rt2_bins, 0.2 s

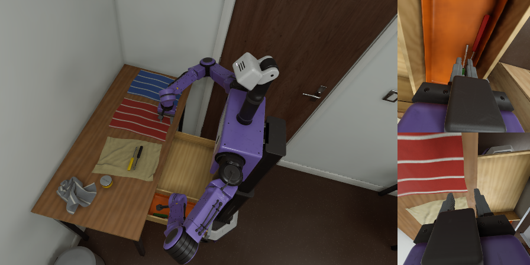R 422 -153 258, 0 -1 -100, -100 -8 0, 48. L 234 298 61, -1 0 -100, -9 100 0, 13. Base. Camera 215 655 1365, 1 -58 -82, -97 -21 14

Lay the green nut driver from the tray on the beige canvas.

0 128 128 128 128 128 128 124 128 129 119 130 127 128 220 128 128 128
